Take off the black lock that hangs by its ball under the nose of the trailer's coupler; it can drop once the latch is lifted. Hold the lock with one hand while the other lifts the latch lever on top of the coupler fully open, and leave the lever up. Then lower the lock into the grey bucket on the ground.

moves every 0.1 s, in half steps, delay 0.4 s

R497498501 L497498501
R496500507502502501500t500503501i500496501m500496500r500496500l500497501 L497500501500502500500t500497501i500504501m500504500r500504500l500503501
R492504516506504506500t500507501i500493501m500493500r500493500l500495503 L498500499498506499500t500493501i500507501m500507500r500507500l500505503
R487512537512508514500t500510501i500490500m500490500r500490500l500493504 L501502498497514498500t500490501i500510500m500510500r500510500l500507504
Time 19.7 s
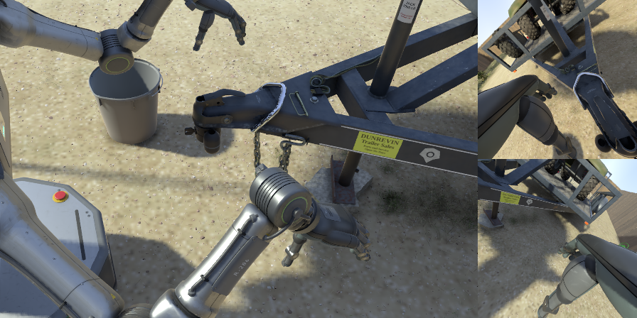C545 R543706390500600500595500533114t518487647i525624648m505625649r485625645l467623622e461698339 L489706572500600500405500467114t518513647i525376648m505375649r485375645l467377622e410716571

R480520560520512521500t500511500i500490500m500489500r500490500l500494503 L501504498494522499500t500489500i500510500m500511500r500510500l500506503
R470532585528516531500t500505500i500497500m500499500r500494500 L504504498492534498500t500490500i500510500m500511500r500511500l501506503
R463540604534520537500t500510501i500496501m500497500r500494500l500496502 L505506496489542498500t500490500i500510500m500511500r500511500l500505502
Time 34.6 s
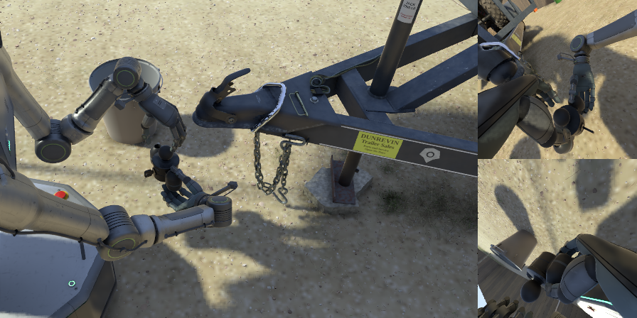C545 R455798523431476569488597522064t522525647i524609649m504605649r485592645l467595630e429753433 L446773533489599496402490519062t518484648i525404649m505404649r485404645l467401630e365769529

L501496498
hold
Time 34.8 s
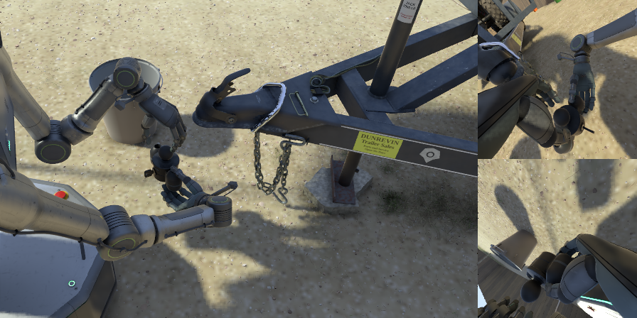C545 R455798523431476569488597522064t522525647i524609649m504605649r485592645l467595630e429753433 L446773533489599497402490519062t518484648i525404649m505404649r485404645l467401630e365769529

hold
L500498500
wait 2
L502504501
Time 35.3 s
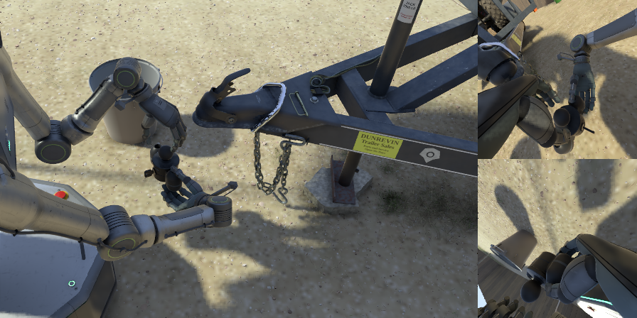C545 R455798523431476569488597522064t522525647i524609649m504605649r485592645l467595630e429753433 L446773533489599497402490519062t518484648i525404649m505404649r485404645l467401630e365769529

L503514502
L506526506
L506536509
L506540509
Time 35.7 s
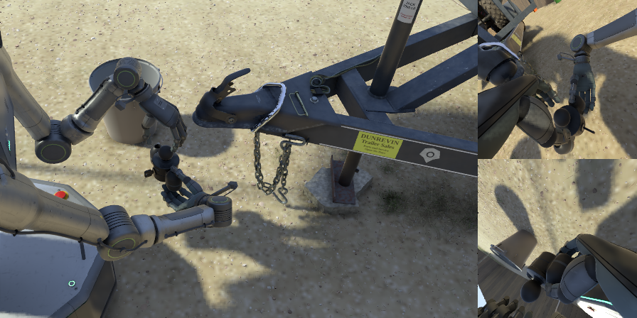C545 R455798523431476569488597522064t522525647i524609649m504605649r485592645l467595630e429753433 L446773533489599497402490519062t518484648i525404649m505404649r485404645l467401630e365769529

L505542508
L504542505
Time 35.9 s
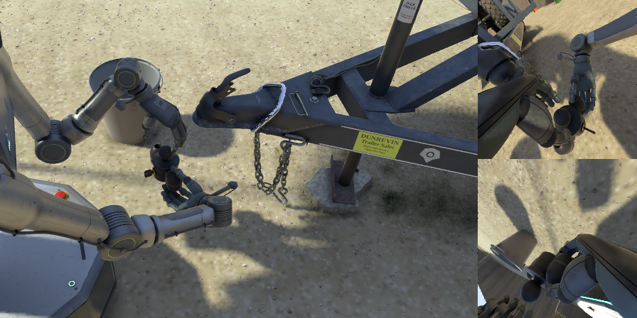C545 R455798523431476569488597522064t522525647i524609649m504605649r485592645l467595630e429753433 L447774534489599497402490519062t518484648i525404649m505404649r485404645l467401630e364769529

L502538501
L500532500
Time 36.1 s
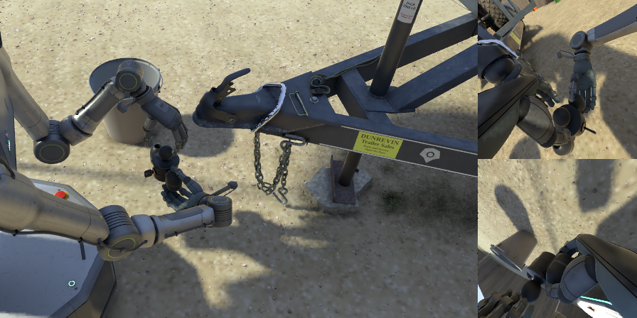C545 R455798523431476569488597522064t522525647i524609649m504605649r485592645l467595630e429753433 L447777534489599497402490519062t518484648i525404649m505404649r485404645l467401630e363769529

L498524499
L498516499
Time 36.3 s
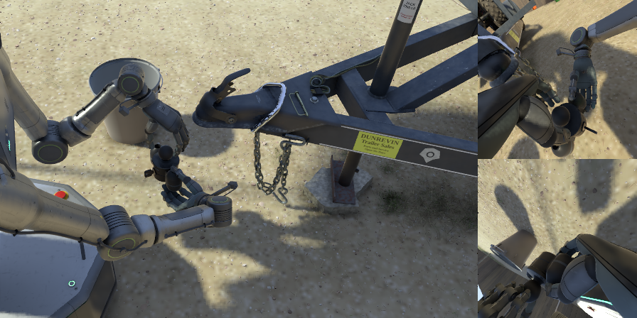C545 R455798523431476569488597522064t522525647i524609649m504605649r485592645l467595630e429753433 L448780535489599497402490519062t518484648i525404649m505404649r485404645l467401630e362770529

hold
hold
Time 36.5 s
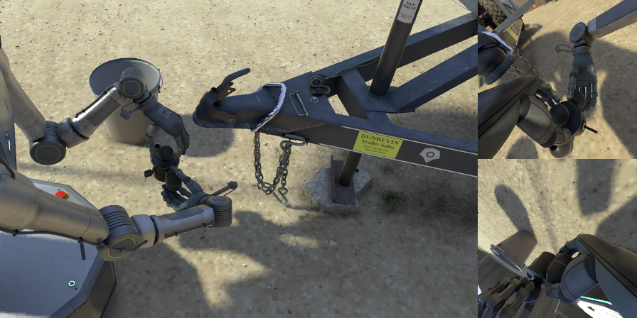C545 R455798523431476569488597522064t522525647i524609649m504605649r485592645l467595630e429753433 L448784535489599497402490519062t518484648i525404649m505404649r485404645l467401630e360770528

hold
hold
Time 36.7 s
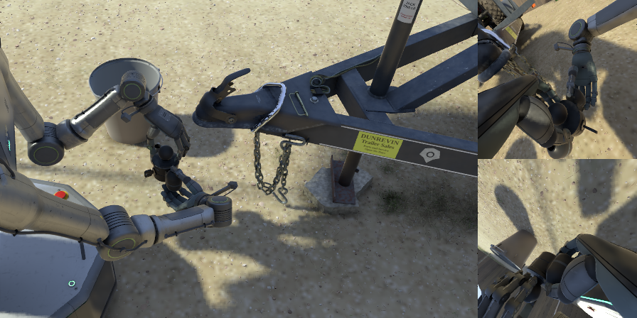C545 R455798523431476569488597522064t522525647i524609649m504605649r485592645l467595630e429753433 L448786535489599497402490519062t518484648i525404649m505404649r485404645l467401630e359771527

Lt500496500i500504500m500504500r500504500l500504500
Lt500495500i500505500m500505500r500505500l500505500
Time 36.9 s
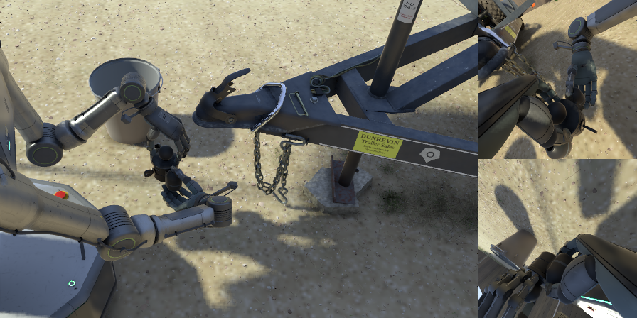C545 R455798523431476569488597522064t522525647i524609649m504605649r485592645l467595630e429753433 L448787535489599497402490519062t518484648i525404649m505404649r485404645l467401630e358771527

Lt500495500i500505500m500505500r500505500l500505500
Lt500496500i500505500m500505500r500505500l500505500
Lt500496500i500506500m500505500r500505500l500506500
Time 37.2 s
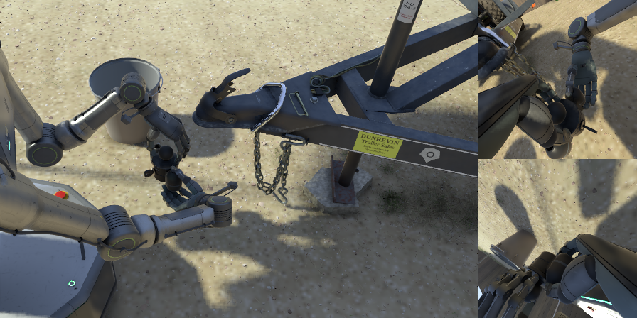C545 R455798523431476569488597522064t522525647i524609649m504605649r485592645l467595630e429753433 L448787535489599497402490519062t518484648i525404649m505404649r485404645l467401630e358771527

Lt500496500i500506500m500505500r500505500l500506500
Lt500496500i500506500m500505500r500505500l500506500
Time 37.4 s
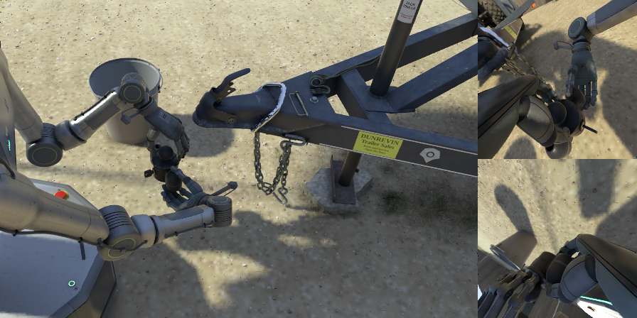C545 R455798523431476569488597522064t522525647i524609649m504605649r485592645l467595630e429753433 L448787535489599497402490519055t518481648i525408649m505408649r485408645l467405630e358771527

Lt500496500i500506500m500505500r500505500l500506500
Lt500496500i500506500m500505500r500505500l501505500
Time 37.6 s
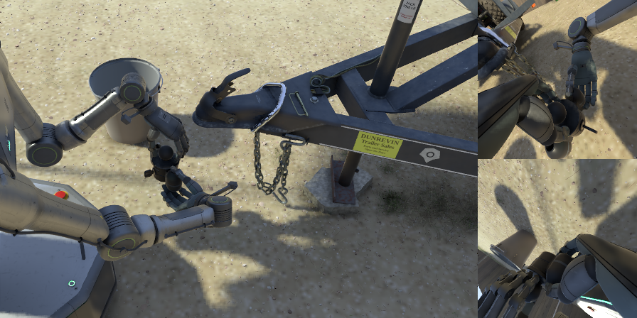C545 R455798523431476569488597522064t522525647i524609649m504605649r485592645l467595630e429753433 L448787535489599497402490519050t518479648i525410649m505411649r485411645l467408630e358771527

Lt500495500i500506500m500505500r500505500l501505500
Lt500495500i500507500m500505500r500505500l500505500
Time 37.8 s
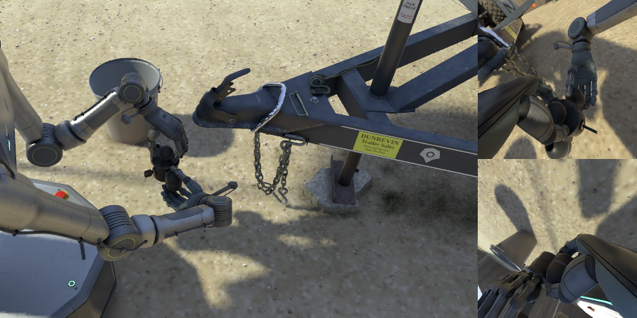C545 R455798523431476569488597522064t522525647i524609649m504605649r485592645l467595630e429753433 L448787535489599497402490519044t518476648i525414649m505414649r485414645l467412630e358771527

Lt499500500i500501500m500505500r500505500l500505500
Lt500493498i500506498m500502499r500506500l500505500
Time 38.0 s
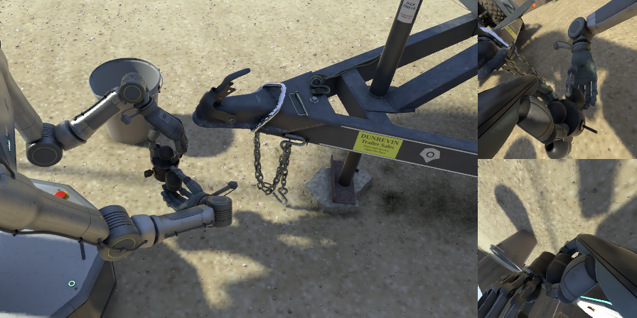C545 R455798523431476569488597522064t522525647i524609649m504605649r485592645l467595630e429753433 L448787535489599497402490519038t518474648i525417650m505417649r485417645l467416630e358771527

Lt502478494i500512496m500504498
Lt503465489i499519494m500507497
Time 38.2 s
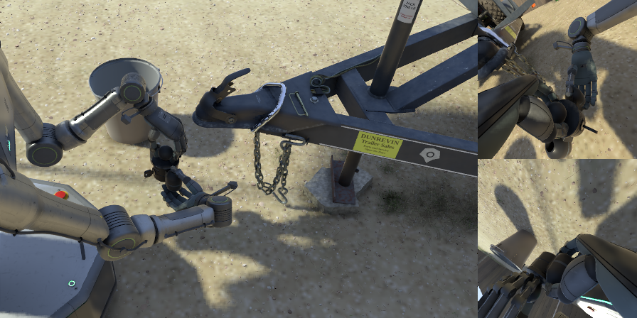C545 R455798523431476569488597522064t522525647i524609649m504605649r485592645l467595630e429753433 L448787535489599497402490519034t518472648i525419650m505420649r485420645l467419630e358771527

Lt504463487i499521493m500509496
Li499522493m500510496
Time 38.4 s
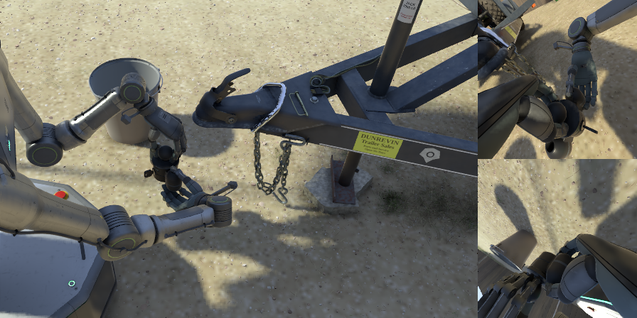C545 R455798523431476568488597522064t522525647i524609649m504605649r485592645l467595630e429753433 L448787535489599497402490519034t518472648i525420650m505422650r485423645l467422630e358771527

Lm501511496r500501500l500501500
Li499523493
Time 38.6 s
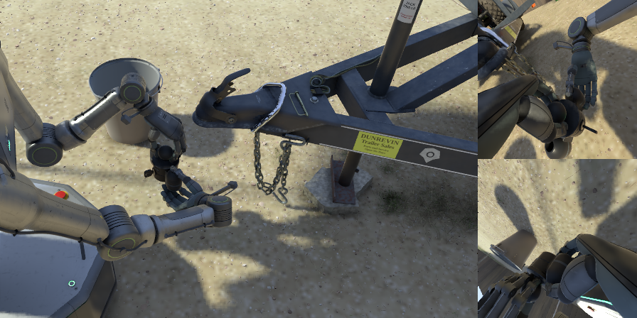C545 R455798523431476568488597522064t522526647i524609649m504605649r485592645l467595630e429753433 L448787535489599497402490519030t518469648i525421649m505422649r485426645l467424630e358771527

hold
hold
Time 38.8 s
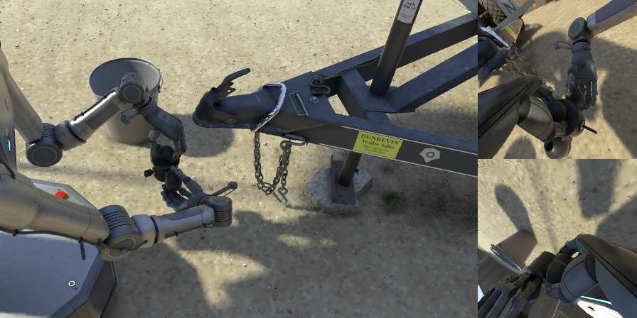C545 R455798523431476568488597522064t522526647i524609649m504605649r485592645l467595630e429753433 L448787535490599496402490519028t518467647i525421649m504422649r485427645l467424630e358771527

hold
Rt499513497i500484500m500490499
Rt499500500i500499500m500499500 L501496498
Rt500499500i500500501m500501500r500501500l500501500 L501494498
Rt500498500i501499500r500501500
Rt500497500m501498500r500501500l500502500
Ri500496500l500502500
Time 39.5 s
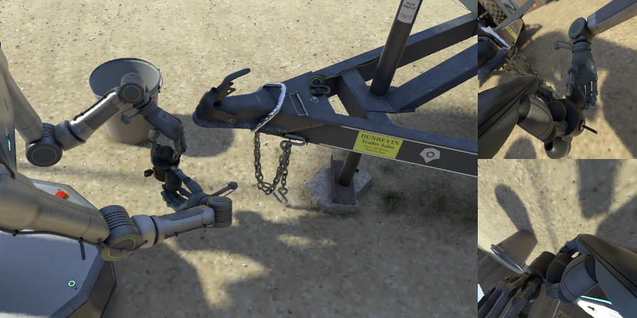C545 R455798523431475568488597522064t522526647i523611648m504606649r485592645l467595630e429753433 L448787535490599496402490519028t518467647i526420649m505421649r485428645l467425630e358771527

R497494501502500501500t500494500i500499501m501499500r501504500l500505500
Rt498487501i501500503m501503501r501511500l501508500
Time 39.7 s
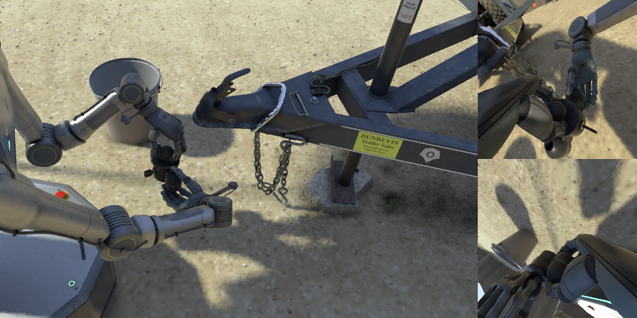C545 R455797523431475568488596523069t522526647i523615648m504610649r485594645l467595630e429753433 L448788536489599497402490519028t518467647i526420649m505421649r485428645l467425630e358771527

Rt497480501i502503502m501506501r501514500l501511499
Rt497479501m501509501r501518499l501511498 L502488497
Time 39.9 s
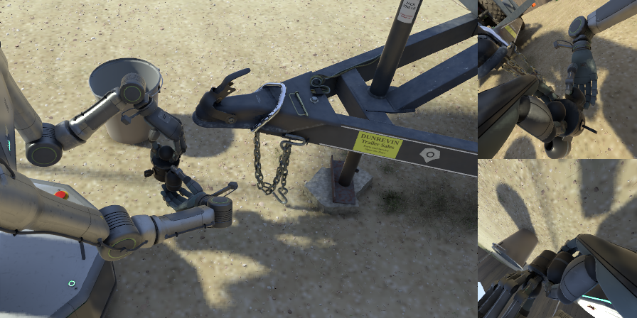C545 R455797523431474568487596524072t522524647i523617647m504612649r485596645l467597630e429753433 L448788536489599497402490519028t518467647i526420650m505421649r485428645l467425630e358771527

R497498498t498482500i502499501m501510500r500521498l500510496
Rt499487499i501499500m501509499r500512499l499510496 L502486497
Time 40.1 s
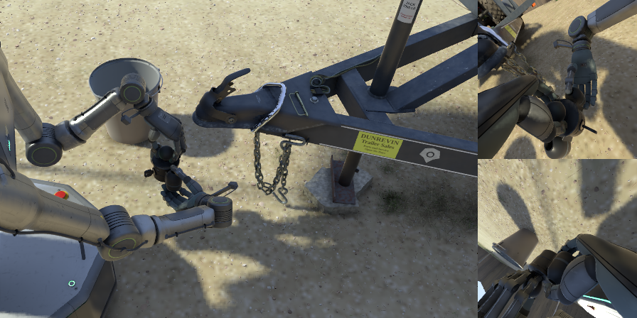C545 R455797523431474568487596524077t522521647i523619647m504614649r485599645l467600630e429753433 L448788536489599497402490519028t518467647i526420650m505421649r485428645l467425630e358771527

Ri501497501m500503500r499503500
Rt500497500i501495502m500498500r499497501
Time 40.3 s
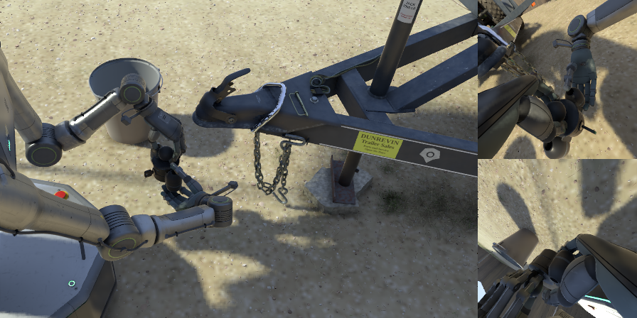C545 R455797523431474568487596524095t520508648i524623648m504619649r486608645l468608629e429753433 L448788536489599497402490519028t518467647i526420650m505421649r485428645l467425630e358771527

Ri501492503 L504484498
Ri500491503m500497500r500498500 L504482498t506467488i498524492
